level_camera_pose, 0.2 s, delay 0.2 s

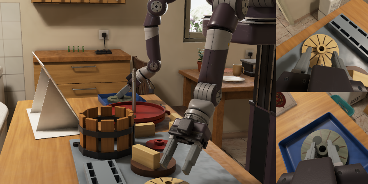R -82 421 1748, -73 67 10, 14 0 99, 29. L 98 390 857, -44 68 -58, -80 1 60, 55. Base. Camera 465, 0 23 97, 100 -1 0
R479605687427567510514500599029 L525597464456568442420501560055 B500500500

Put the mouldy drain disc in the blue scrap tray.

R479607687427567510514500599019
